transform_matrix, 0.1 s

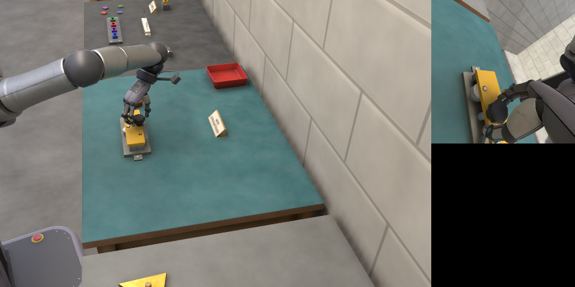R 459 -169 67, 1 0 -100, -94 -35 -1, 46, tips 13 10 105, 20 68 106, 5 69 106, -8 34 55. Base. Camera 137 -1276 830, 37 70 -60, 89 -46 1
matrix: 0.350 -0.937 0.006 0.459 -0.937 -0.350 0.004 -0.169 -0.002 -0.007 -1.000 0.067; gripper: 0.046; thumb: 0.013 0.010 0.105; index: 0.020 0.068 0.106; middle: 0.005 0.069 0.106; ring: -0.008 0.034 0.055
base: 0.000 0.000 0.000

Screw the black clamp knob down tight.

matrix: 0.838 -0.545 0.001 0.458 -0.545 -0.838 -0.001 -0.169 0.001 0.000 -1.000 0.068; gripper: 0.047; index: 0.020 0.069 0.106; ring: -0.008 0.034 0.054
